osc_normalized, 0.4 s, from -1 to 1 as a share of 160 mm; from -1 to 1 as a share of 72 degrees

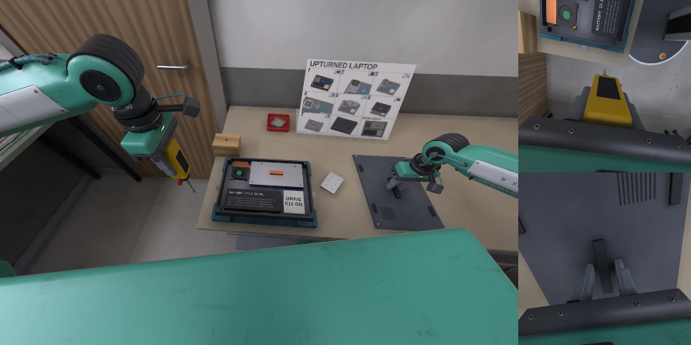R 393 -547 13, 0 -1 -100, 17 99 0, 31. L 399 167 246, -1 -3 -100, -99 16 0, 42. Base. Camera 125 -9 574, 56 -6 -82, -10 -99 0

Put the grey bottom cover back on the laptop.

[0.000, 0.001, -0.002, 0.000, 0.000, 0.000, 0.91, 0.000, 0.000, 0.000, 0.000, 0.000, 0.000, 0.43, 0.000, 0.000, 0.000]
